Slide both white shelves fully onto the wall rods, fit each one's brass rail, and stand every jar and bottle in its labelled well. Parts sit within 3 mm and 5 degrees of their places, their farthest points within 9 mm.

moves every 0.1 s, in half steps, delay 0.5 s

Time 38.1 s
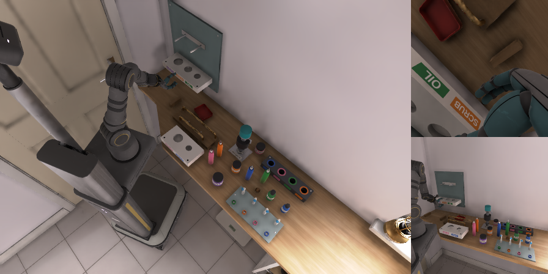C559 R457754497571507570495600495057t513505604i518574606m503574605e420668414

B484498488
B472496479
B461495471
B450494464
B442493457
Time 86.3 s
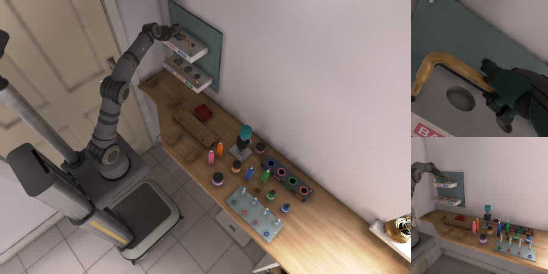C559 R462703514505593537575472560000t546584565i519538547m504538545e415676406

hold
hold
hold
R502508499
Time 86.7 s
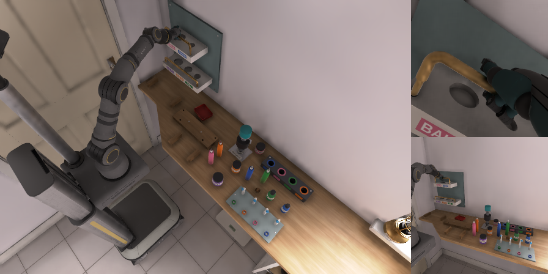C559 R462706515506592539575470559000t546584565i519538547m504538545e414676405

R502514499
R503520500
R503520500
hold
R500508500497500500500
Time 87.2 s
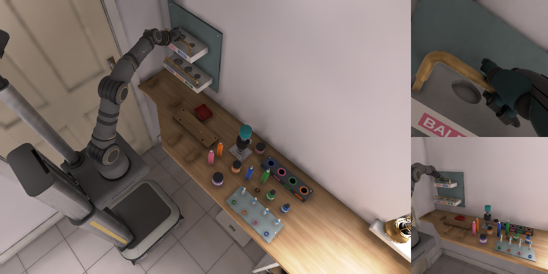C559 R462708514506592539575470559000t546584565i519538547m504538545e414675405

hold
hold
R500500500500500500500
hold
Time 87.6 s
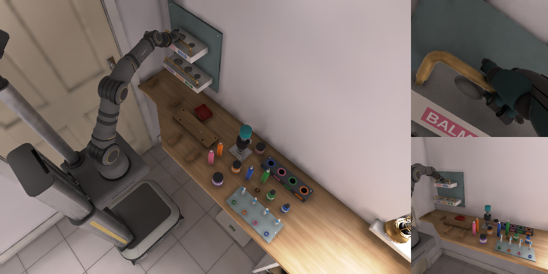C559 R463711514506592539575470559000t546584565i519538547m504538545e414676405

hold
Ri501501497m500502497
R502498499t502500501i500500503m500500503
Rt503499501i500504513m500503518
